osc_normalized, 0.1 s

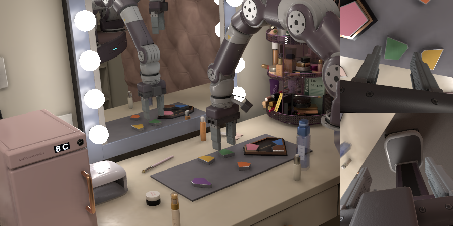R 349 38 285, 0 0 -100, 0 -100 0, 94. L 423 484 48, 0 -1 -100, -71 70 0, 50. Base. Camera -1017 428 640, 94 14 -32, 13 -99 -7

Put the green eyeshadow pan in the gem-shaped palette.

[0.000, 0.000, 0.000, 0.000, 0.000, 0.000, -1.00, 0.000, 0.000, 0.000, 0.000, 0.000, 0.000, -0.06, 0.000, 0.000, 0.000]
